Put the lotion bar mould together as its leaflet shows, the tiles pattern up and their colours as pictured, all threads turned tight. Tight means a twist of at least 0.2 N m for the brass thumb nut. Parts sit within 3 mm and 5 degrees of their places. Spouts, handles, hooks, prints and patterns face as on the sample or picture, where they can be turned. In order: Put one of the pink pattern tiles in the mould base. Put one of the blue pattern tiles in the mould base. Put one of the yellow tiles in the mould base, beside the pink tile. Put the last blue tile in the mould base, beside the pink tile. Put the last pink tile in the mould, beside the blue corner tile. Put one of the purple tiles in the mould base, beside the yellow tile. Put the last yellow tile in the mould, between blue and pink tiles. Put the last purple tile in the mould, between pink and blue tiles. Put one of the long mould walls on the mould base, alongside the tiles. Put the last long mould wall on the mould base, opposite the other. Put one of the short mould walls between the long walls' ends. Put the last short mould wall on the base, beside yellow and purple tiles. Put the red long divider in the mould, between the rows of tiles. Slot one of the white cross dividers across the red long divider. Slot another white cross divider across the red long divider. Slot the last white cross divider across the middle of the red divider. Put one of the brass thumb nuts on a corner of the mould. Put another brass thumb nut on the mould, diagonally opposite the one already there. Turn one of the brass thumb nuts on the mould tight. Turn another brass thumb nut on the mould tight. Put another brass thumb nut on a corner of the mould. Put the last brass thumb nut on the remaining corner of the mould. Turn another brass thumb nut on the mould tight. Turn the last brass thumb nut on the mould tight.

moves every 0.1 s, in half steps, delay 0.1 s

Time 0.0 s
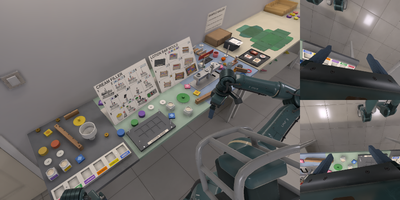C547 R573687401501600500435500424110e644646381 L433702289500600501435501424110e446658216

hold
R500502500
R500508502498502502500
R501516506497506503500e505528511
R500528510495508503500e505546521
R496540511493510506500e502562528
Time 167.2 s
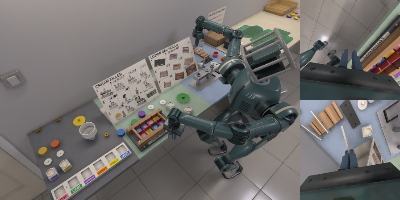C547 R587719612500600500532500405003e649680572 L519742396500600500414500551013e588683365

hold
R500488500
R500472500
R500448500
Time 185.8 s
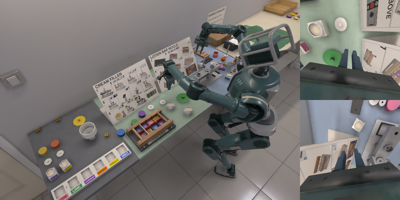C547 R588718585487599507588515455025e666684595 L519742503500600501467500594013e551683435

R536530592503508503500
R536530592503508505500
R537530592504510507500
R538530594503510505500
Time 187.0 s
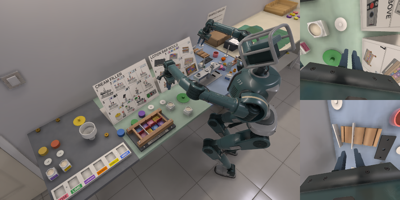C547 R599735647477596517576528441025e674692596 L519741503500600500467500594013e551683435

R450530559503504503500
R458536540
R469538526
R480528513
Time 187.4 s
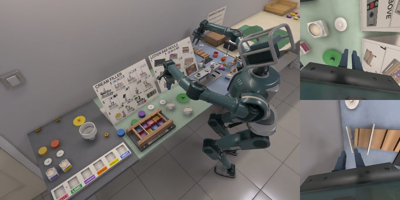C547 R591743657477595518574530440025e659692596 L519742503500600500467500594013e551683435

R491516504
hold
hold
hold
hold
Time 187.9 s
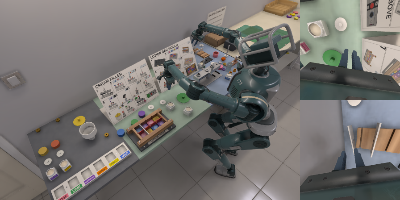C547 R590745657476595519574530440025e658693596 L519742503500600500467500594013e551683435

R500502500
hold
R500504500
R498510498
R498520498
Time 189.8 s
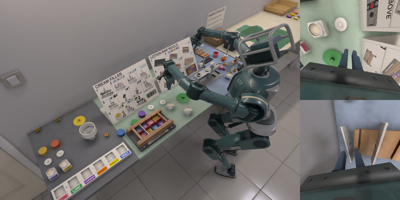C547 R589757656476595519574531441018e659696597 L519742503500600500467500594013e551683435

hold
hold
hold
hold
R502492498
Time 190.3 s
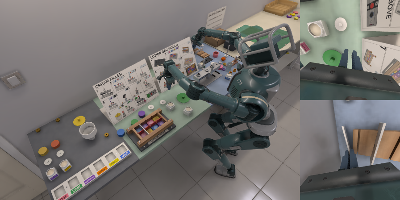C547 R590757656476595520574531441003e659696597 L519742503500600500467500594013e551683435

R502484498
R503470495
R505458493498502500500
R512450481495502497500
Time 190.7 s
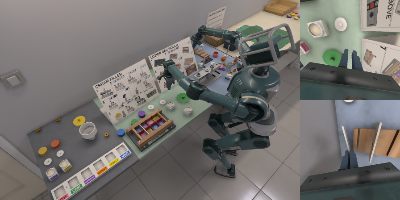C547 R591750655476595519574530440003e661695597 L519742503500600500467500594013e551683435

R517446467495502495500
R526446451491504490500
R532450435487506487500
R536450424484508483500
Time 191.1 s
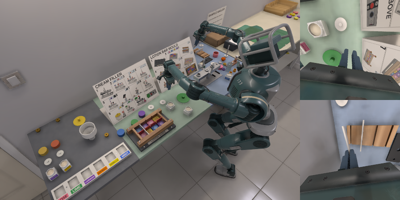C547 R596738645483598514574522436003e668692596 L519742503500600500467500594013e551683435

R539452419483508481500
R534452416484506483500
R525454414484506485500e514486497
R510454411489504488500
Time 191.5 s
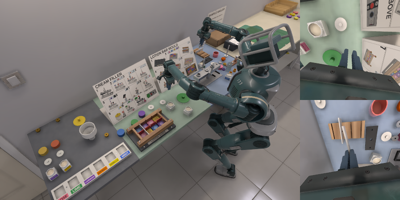C547 R604728627496600504572505431003e673690596 L519742503500600500467500594013e551683435

R494456411492502492500
R482458412
R472458412
R470458413
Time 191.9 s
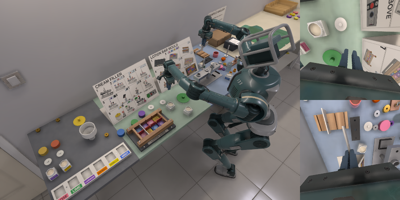C547 R601718607500600501571501430003e671687595 L519742503500600500467500594013e551683435

R470458413
R470458413e470464493
R470460413498498500500
R469462411500492500500
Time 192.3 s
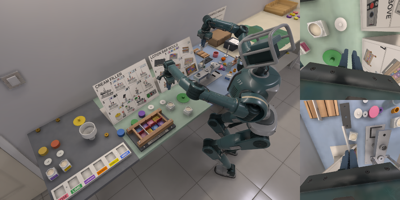C547 R594709588500600500572501430003e664680594 L519742503500600500467500594013e551683435

R467466409500486500500
R465472410498478500500e456452479
R465478410498468500500e457450475
R465480410500462500500e451460474
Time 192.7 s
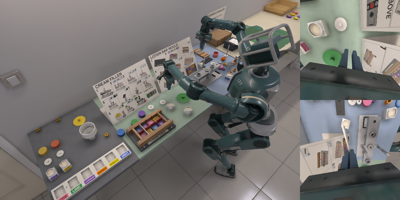C547 R587702567500600500582500443003e655670590 L519742503500600500467500594013e551683435

R463482410500460500500e445468474
R463482410498460500500e442470470
R465482410498462500500e443472468
R469486419500466500500e447476467
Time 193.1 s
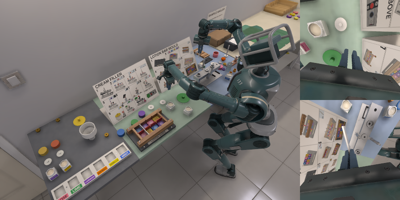C547 R579698547500600500596500471003e642663583 L519742503500600500467500594013e551683435

R474488432500470500500e456480469
R481490451498478500500
R487494470498486502500
R495498487
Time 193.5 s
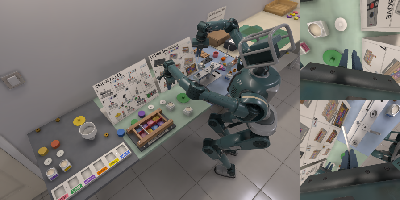C547 R575696536500600500599500488003e634660577 L519742503500600500467500594013e551683435

hold
R500500500
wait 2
B502503500
B505508500
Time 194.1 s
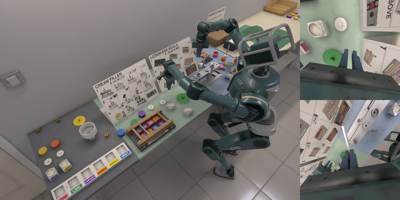C547 R575696535499600500599501488003e634660577 L519742503500600500467500594013e551683435

B508514500
B511520500
B513524500
B515528499
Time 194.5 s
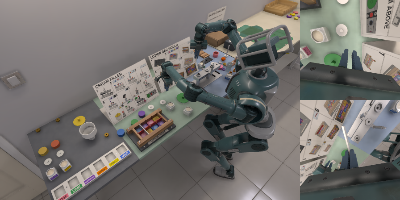C547 R568696530499600500599501488003e627660571 L513742498500600500467500594013e544683429

B517531499
B519533499
B520534500
B520535500
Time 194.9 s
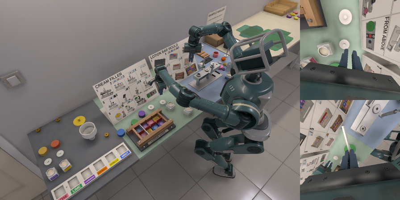C547 R556696520499600500599501488003e614660561 L500742488500600500467500594013e531683419

B519535499
B518533499
B516529500
B515526500
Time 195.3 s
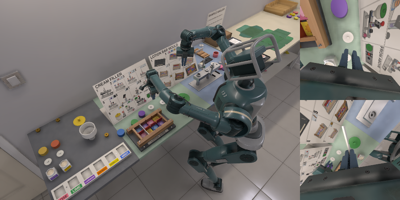C547 R543696509500600500599500488003e601660550 L487742477500600501467500594013e518683408

B513522499
B510518499
B507512500
B503506500
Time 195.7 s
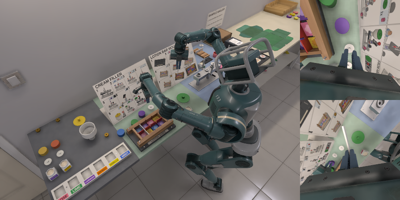C547 R534696503500600500599500488003e594660544 L478742471500600501467500594013e510683403

hold
hold
hold
hold
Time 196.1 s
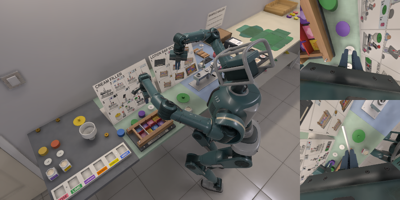C547 R534696502499600500599501488003e594660544 L478742470500600500467500594013e510683402

R496504491500498500500 L500492492
R489510480500494500500 L500482482
R481520461500488500500 L497468468
R473528445500482500500 L496454454
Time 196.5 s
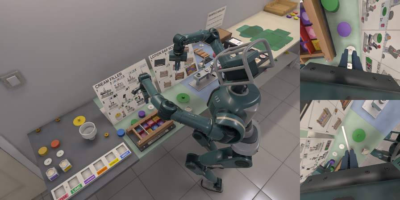C547 R532698499500600500600500491003e590660542 L478739468500600500467500594013e510680398

R468534431500478500500 L495442442
R462540423500476500500 L495434433
R461542419500476500500 L496430429
R461542419500476500500 L496430429
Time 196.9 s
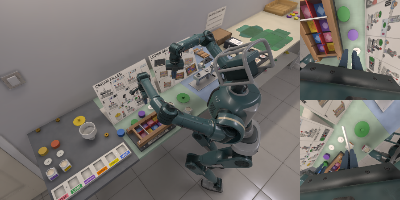C547 R525706483500600500600500508003e577661533 L477726454500600501467499594013e510673384

R461542419500474500500 L494430430
R461544419498474500500 L494432430
R459542419498474502500 L496432429
R461540419500476502500 L496432429
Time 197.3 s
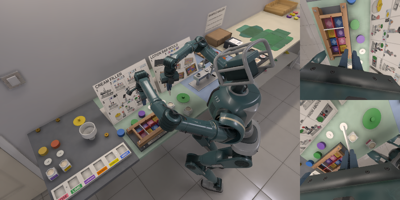C547 R516716465501600500596500528003e564665519 L476710438500600501467499594013e512667372

R461542421500476500500 L494432430
R461544419500474500500 L495432431
R461542421500474500500 L497440441e522472470
R461542421500476500500 L497448449e526466478
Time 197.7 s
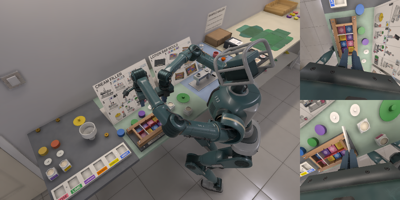C547 R508725447501600500589499546003e554672502 L475695423500600501467499594013e517662363

R465544426498478502500 L497464462e519476485
R469544437498480502500 L497480478
R475540454500486500500 L498490492
R483534471500490500500 L500496498
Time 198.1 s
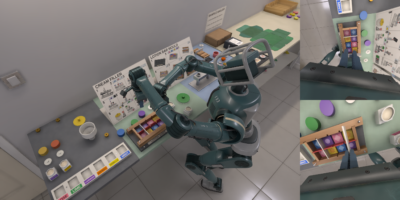C547 R500735431501600500580500560003e550679486 L475688416500600501467499594013e519659361

R493524485
R499514496
hold
hold
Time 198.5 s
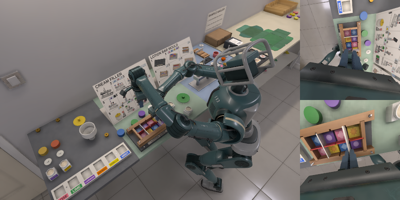C547 R499739428501600500578500562003e549682484 L475688416500600501467499594013e519659361

R500500500
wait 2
R500504500
R500506500
R500510500
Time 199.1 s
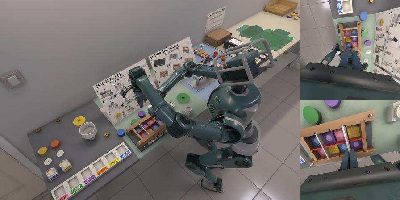C547 R499740428501600499578500562003e549682484 L475688416500600501467499594013e519659361

R500514502
R500514502
R500512500
R500510500
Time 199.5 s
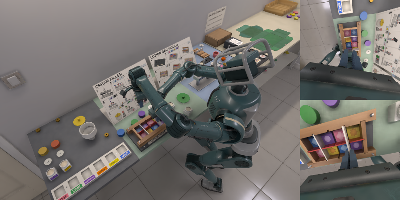C547 R499743429501600499578500562003e549683484 L475688416500600501467499594013e519659361

R500506500
R500502500
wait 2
R500506500
R500512500
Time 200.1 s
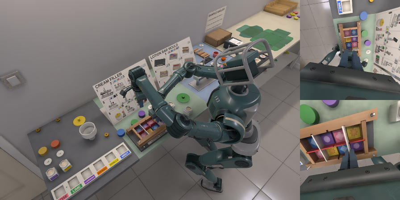C547 R499744429501600499578500562003e549684485 L475688416500600501467499594013e519659361

R500516500
R500518500
R500514500
R500510500
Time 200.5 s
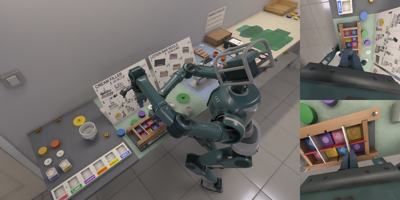C547 R499748429501600499578500562003e548686485 L475688416500600501467499594013e519659361

hold
hold
hold
R500502500
R500504500
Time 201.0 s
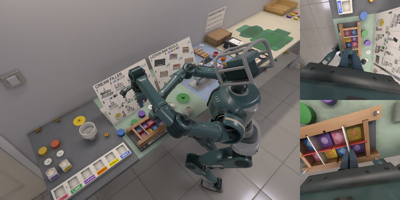C547 R499748429501600499578500562003e548686485 L475688416500600501467499594013e519659361

R500508500
R500510500
R500512500
R500512500
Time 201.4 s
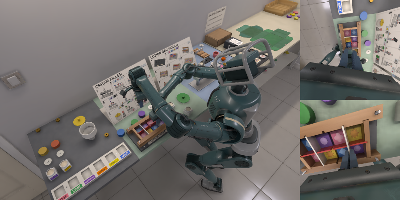C547 R499750429501600499578500562003e548687485 L475688416500600501467499594013e519659361

R500508500
R500504500
R498504500500498500500
hold
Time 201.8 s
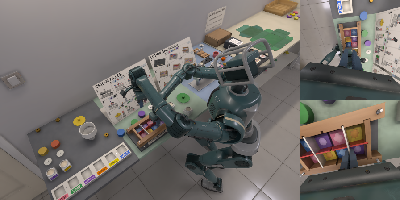C547 R499751429500600500578500562003e548688484 L475688416500600501467499594013e519659361

hold
R500502500500500500510
hold
hold
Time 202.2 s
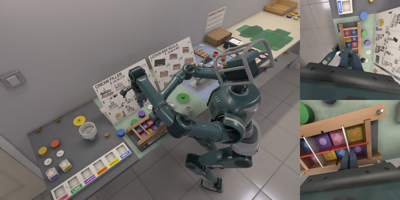C547 R499752429500600501578500563008e548688484 L475688416500600501467499594013e519659361

hold
hold
hold
hold
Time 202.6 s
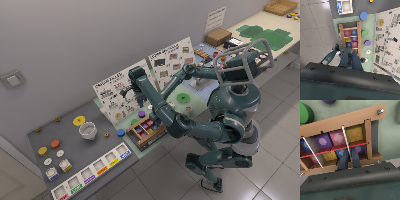C547 R499752429500600500578500563013e548688484 L475688416500600501467499594013e519659361

R500488500
R500476502
R505462511498504500500
R509450521498510500500
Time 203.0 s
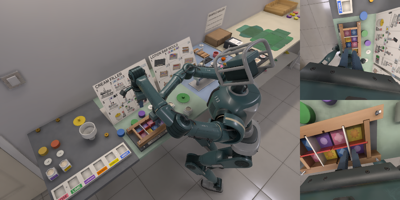C547 R499748429500600500578500563013e548685486 L475688416500600501467499594013e519659361

R515442538500516500500
R525442554500522498500
R530446569500528498500
R532450579500532500500
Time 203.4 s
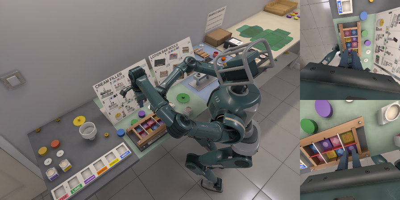C547 R503736439500600499586500551013e552676499 L475688416500600501467499594013e519659361

R533452581500532500500
R535452582500532498500e543458572
R535452582502532498500e546462567
R535452582502534500500e548468565
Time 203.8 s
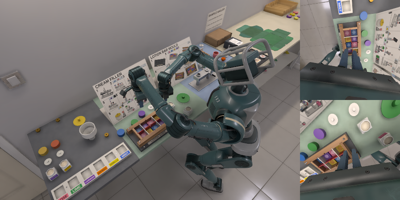C547 R511725457500600499596500528013e561667516 L475688416500600501467499594013e519659361

R535452580500534500500
R535452582500532498500
R535452582500532498500
R535452580500532500500
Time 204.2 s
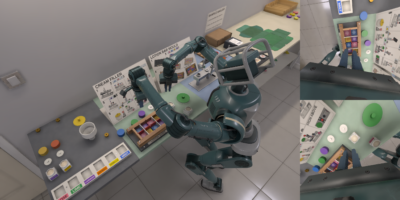C547 R518714475500600499600500502013e574662530 L475688416500600501467499594013e519659361

R533452581502532500500
R533454581502532498500
R531458571500530500500
R526464560500524500500
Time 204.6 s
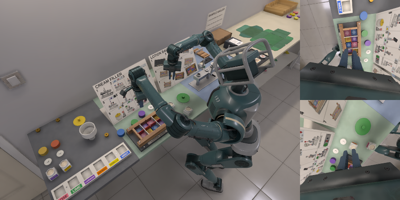C547 R526704493500600500597500478013e586660539 L475688416500600501467499594013e519659361

R520474543502516500500
R510486526502510500500
R505494513500506500500
R501498504
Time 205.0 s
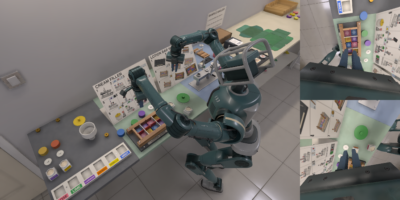C547 R529699501499600500594501466013e591659542 L475688416500600501467499594013e519659361

hold
hold
hold
B498496500
B495490500
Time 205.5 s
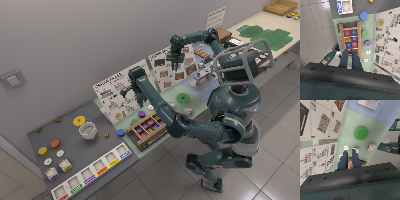C547 R529699502500600500594500466013e591659542 L475688416500600501467499594013e520659361

B491484500
B487479501
B485474501
B483470501
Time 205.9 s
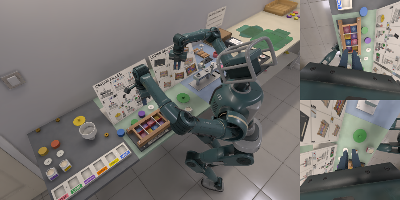C547 R536699507500600500594500466013e599659549 L482688421500600501467499594013e528659368

B482467501
B481467501
B481467501
B482468501
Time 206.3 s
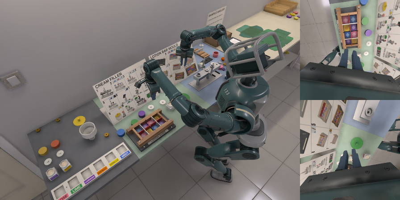C547 R549699517500600500594500466013e612659559 L495688431500600501467499594013e541659378

B484471500
B486476500
B489481501
B492486501
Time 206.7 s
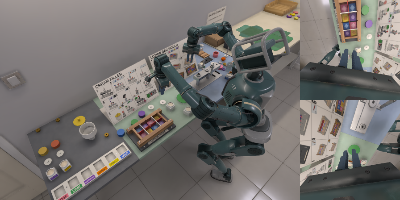C547 R560699526500600500594500467013e622659567 L506688440500600501467499594013e552659386

B496492500
hold
hold
hold
